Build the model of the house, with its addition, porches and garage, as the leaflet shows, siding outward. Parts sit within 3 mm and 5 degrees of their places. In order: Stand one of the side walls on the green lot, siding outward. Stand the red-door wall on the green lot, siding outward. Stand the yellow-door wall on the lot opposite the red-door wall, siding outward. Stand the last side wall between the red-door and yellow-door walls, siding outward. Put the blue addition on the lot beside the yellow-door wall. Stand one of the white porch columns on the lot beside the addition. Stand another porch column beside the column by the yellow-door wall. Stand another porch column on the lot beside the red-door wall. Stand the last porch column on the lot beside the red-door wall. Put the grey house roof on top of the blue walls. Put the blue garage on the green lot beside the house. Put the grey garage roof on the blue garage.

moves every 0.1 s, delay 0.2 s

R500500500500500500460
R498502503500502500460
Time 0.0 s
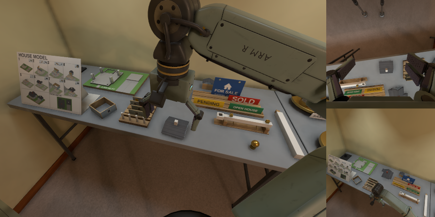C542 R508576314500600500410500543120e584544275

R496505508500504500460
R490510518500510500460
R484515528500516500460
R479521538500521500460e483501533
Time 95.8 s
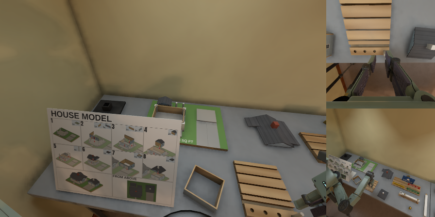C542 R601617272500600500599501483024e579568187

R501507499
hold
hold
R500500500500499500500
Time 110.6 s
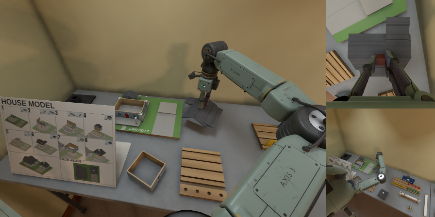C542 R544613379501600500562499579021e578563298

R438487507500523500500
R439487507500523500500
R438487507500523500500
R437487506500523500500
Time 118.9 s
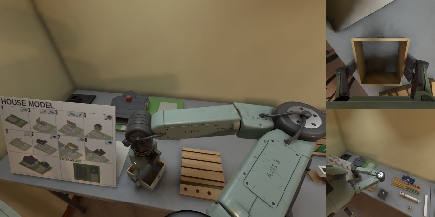C542 R487639308500600500553501585099e577569301

R503474512500511500500
R506467523500520500500
R510472536500532500500e502485492
R512482547500542500500
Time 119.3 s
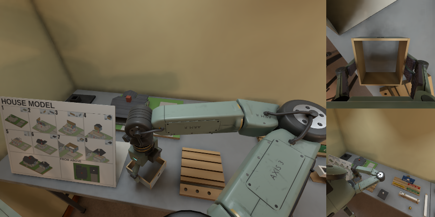C542 R488632310499600500559500581099e577565299

R513492553500546500500
R513498553500547499500
R514500553500548499500
R513500553501547500500
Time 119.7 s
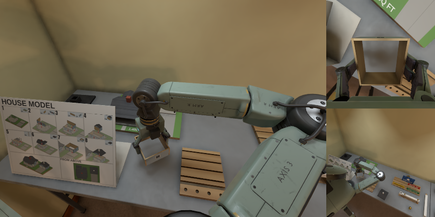C542 R492624328499600499593501538099e577560297

R513499553501546500500
R513500554501547499500
R513500553501547499500e484498515
R513500553501548499500
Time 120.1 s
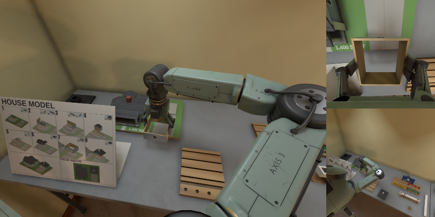C542 R498624351499600499595501470099e573556301

R513500553501547500500
R513501553501547500500
R512503551501545499500
R511506547501541499500
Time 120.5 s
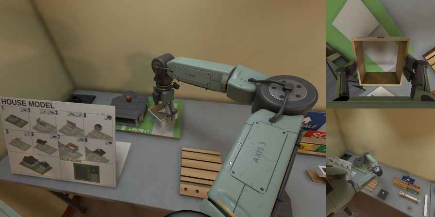C542 R504623373499600499554500416099e565555308

R509511539501535499500
R507515530501527499500
R504516517501515499500
R501514507501506500500
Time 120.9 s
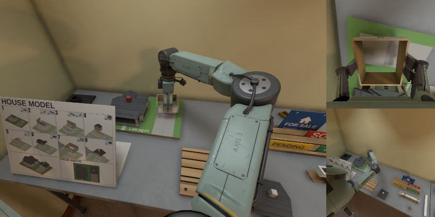C542 R509626394500600499492499400099e554559317

hold
R500503500500500500500
R500500500
hold
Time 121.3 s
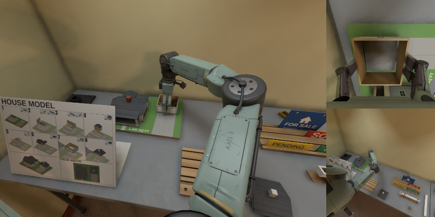C542 R510631397500600500482500402099e553561318

hold
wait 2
R500502500
R499504501
R499505501500499499500
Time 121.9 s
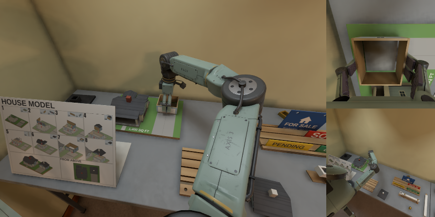C542 R510631397500600500482500402099e553561318

R500506500
R500506500
R500505500
R500503500
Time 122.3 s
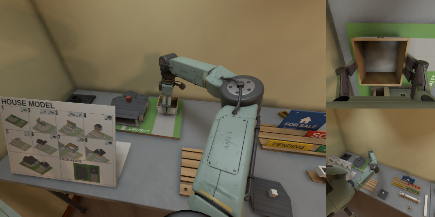C542 R510633398501600500483500401099e552562319

hold
hold
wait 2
R500501500500500500515
hold
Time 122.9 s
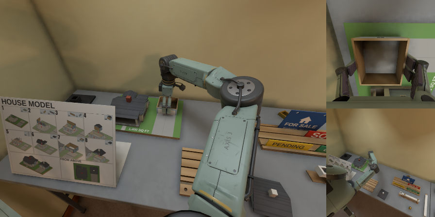C542 R510634398501600500483500401099e553562319

hold
hold
hold
hold
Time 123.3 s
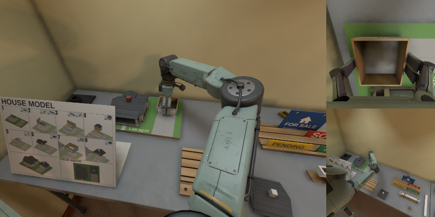C542 R510634398501600500483500401114e553562319

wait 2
R500493500
R500485500
R502476498
R505472493500501500460
R515473480500501500460
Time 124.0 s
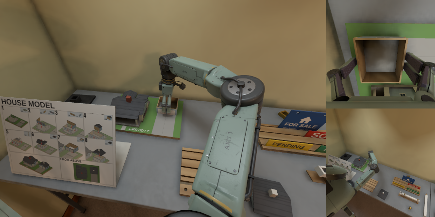C542 R510631398501600500483500401114e552561319

R526479466500501500460e536488471
R534486456500501500460e546496463
R537492451499501501460e549503458
R540496448499501501460e548507454
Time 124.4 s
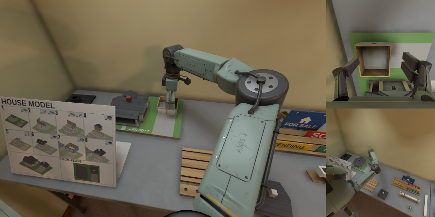C542 R517620388501600501482501402096e565555307

R540497447499501500460e543504450
R540499448499501500464
R540498447499501500500
R539498448499501500500
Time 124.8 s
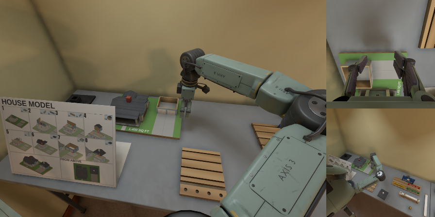C542 R533618366500600501480501402060e583555286

R539499448499502500500
R540499447
R540498448e514504437
R539499448499501500500e510508437
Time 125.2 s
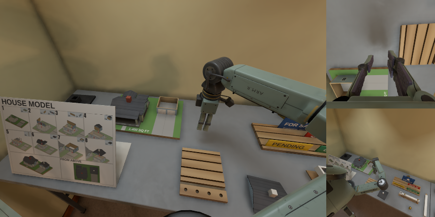C542 R550618344500600501478501402038e593554260

R539499447
R540498447499501500500
R540499448499501500500
R539500449499502501500
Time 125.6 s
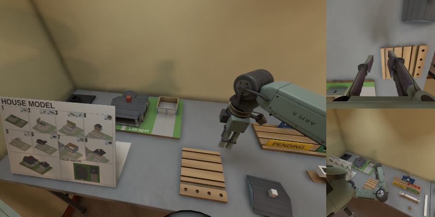C542 R564617325501600501477501403038e595556240

R537500450
R535502454499501500500
R533505457e482503457
R527510465499501500500
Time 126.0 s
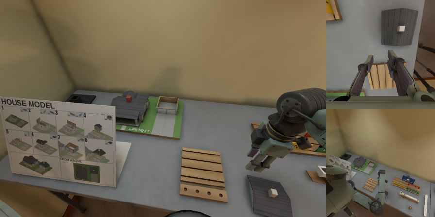C542 R582617301500600501475501403038e590561208

R520513473
R512514485
R505511494
R501507498
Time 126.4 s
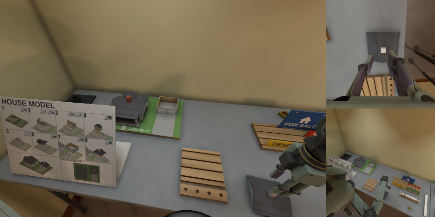C542 R592621287499600500474500403038e585564197

hold
hold
hold
hold
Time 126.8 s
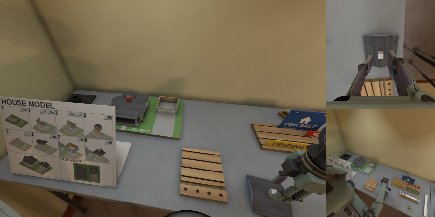C542 R593623286500600500474500403038e585564196

R500504500
R500509500500500499500
R499515500
R499518500500500500462
R500514501
R500509500
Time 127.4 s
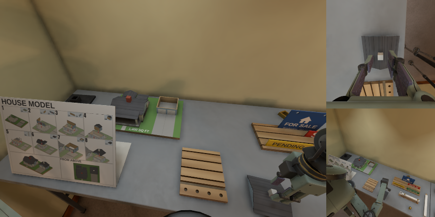C542 R592627286500600500474500403038e585565196

R500504500
hold
hold
R499494502
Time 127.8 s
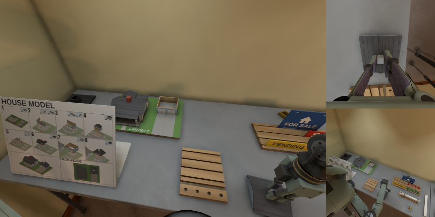C542 R592631286500600500474500403016e586567197

R496487505500498500500
R488480517500493500500
R478477530500487500500
R469480542500482500500
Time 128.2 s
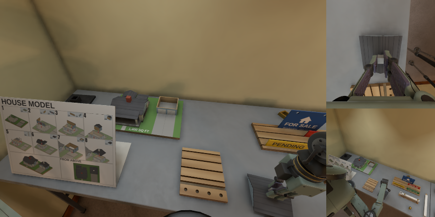C542 R592629287500600500475500403015e586566197

R464485548500479500500e519492553
R462489551500478500500e518496559
R460491552500478500500
R460492552501478500500
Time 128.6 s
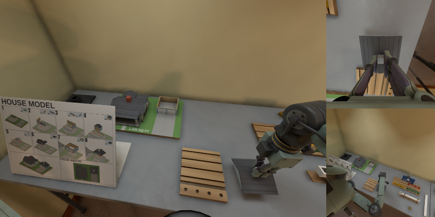C542 R580621303500600500499500400015e592561214

R461492551501478501500
R461492552501477501500
R461492552501478500500
R461492552501478500500
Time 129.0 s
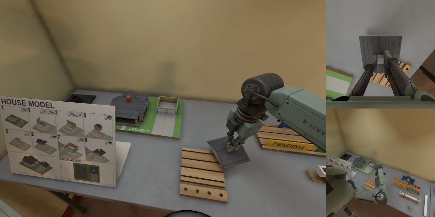C542 R561616328500600499535499406015e596558249

R462492551501478500500
R462492552501478500500e480503562
R462493552501478500500
R461493553501477500500
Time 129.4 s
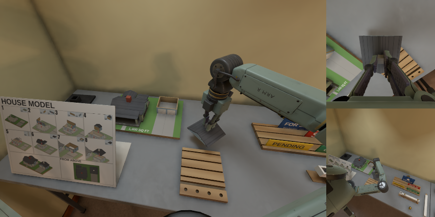C542 R547614347500600499560499420015e592558269

R461492552501477500500
R461492552501478500500
R463493551501479500500
R466496548501480500500
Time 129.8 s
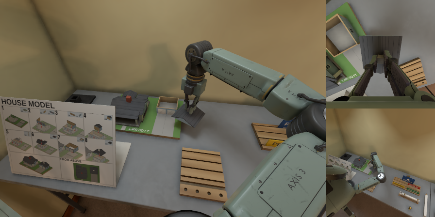C542 R529610372500600499585500447015e575559300

R468500545501481500500
R474506536501484500500
R480510528501488500500
R490512517501493500500
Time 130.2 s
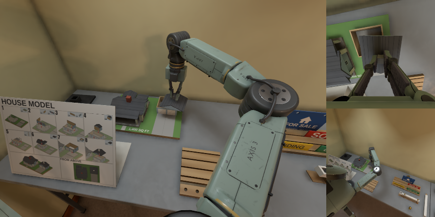C542 R515609389500600499596500470015e561560313

R497511508
R501507501
hold
hold
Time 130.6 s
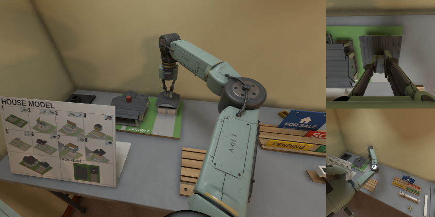C542 R509614398500600500598500482015e553564319

hold
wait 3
R500501501
R500503501501499500500
R500505501
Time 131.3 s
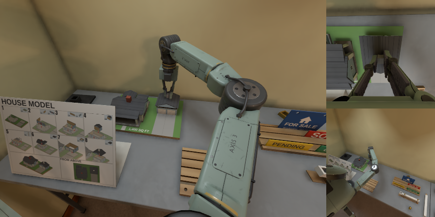C542 R510614397500600500598500482015e553564319

R501506500
R501506500
R500505500
hold
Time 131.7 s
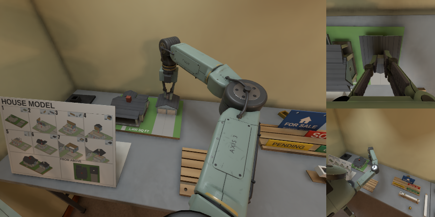C542 R510616398500600501599500483015e554565319

hold
hold
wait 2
R500500500500500500515
hold
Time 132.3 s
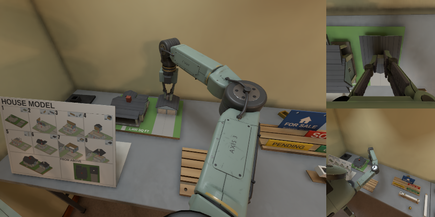C542 R510617398500600501599500483015e554565319

hold
hold
hold
hold
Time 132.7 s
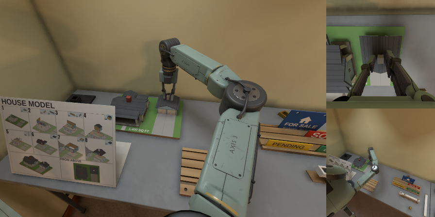C542 R510617398500600501599500483030e554565319

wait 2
R500493500
R500484500500500500540
R500469498500500500540
R500458494500500500540
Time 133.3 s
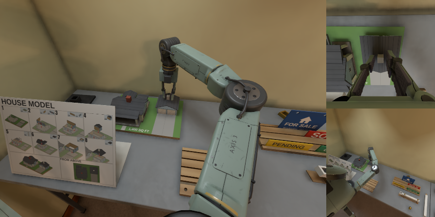C542 R510615398500600501599500483030e554565319

R500454482500500500540
R501458470500500500539
R501468466499500500500
R500478469
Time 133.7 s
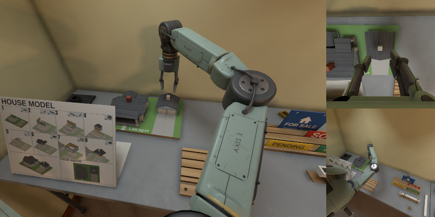C542 R510597391500600501599500483059e555555315

R499488478
R500493486
R500497493
hold
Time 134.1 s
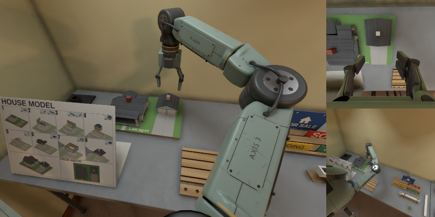C542 R510590381500600501599500483080e560551310

hold
hold
hold
hold
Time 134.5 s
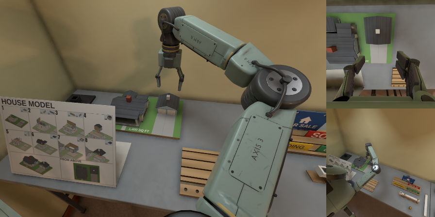C542 R510589380500600500598500483080e560550309

hold
hold
hold
hold
